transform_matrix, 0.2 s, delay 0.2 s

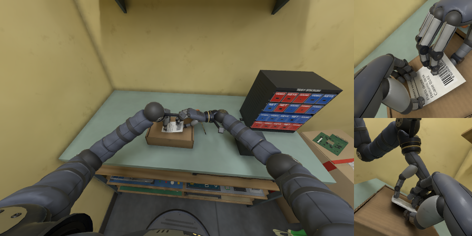R 542 43 101, -17 76 -63, -1 63 77, 21, tips 15 27 124, 21 63 125, 4 63 126, -12 62 121, -28 65 109. L 542 115 89, 1 0 -100, -100 -1 -1, 44, tips 15 -17 124, 21 -76 126, 4 -76 125, -12 -77 121, -28 -79 109. Base. Head 7 46. Camera 129 10 576, 69 8 -72, 12 -99 0
right matrix: -0.986 -0.011 -0.167 0.542 -0.137 0.633 0.762 0.043 0.097 0.774 -0.625 0.101; gripper: 0.021; thumb: 0.015 0.027 0.124; index: 0.021 0.063 0.125; middle: 0.004 0.063 0.126; ring: -0.012 0.062 0.121; little: -0.028 0.065 0.109
left matrix: 0.010 -1.000 0.015 0.542 -1.000 -0.010 -0.003 0.115 0.003 -0.015 -1.000 0.089; gripper: 0.044; thumb: 0.015 -0.017 0.124; index: 0.021 -0.076 0.126; middle: 0.004 -0.076 0.125; ring: -0.012 -0.077 0.121; little: -0.028 -0.079 0.109
base: 0.000 0.000 0.000
head: 0.120 0.800

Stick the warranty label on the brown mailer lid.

right matrix: -0.986 -0.010 -0.168 0.543 -0.136 0.633 0.762 0.042 0.099 0.774 -0.626 0.101; thumb: 0.016 0.028 0.125; index: 0.021 0.064 0.125; ring: -0.012 0.063 0.121
left matrix: 0.012 -1.000 0.003 0.541 -1.000 -0.012 0.001 0.116 -0.001 -0.003 -1.000 0.086; gripper: 0.045; index: 0.020 -0.078 0.126; middle: 0.003 -0.076 0.126
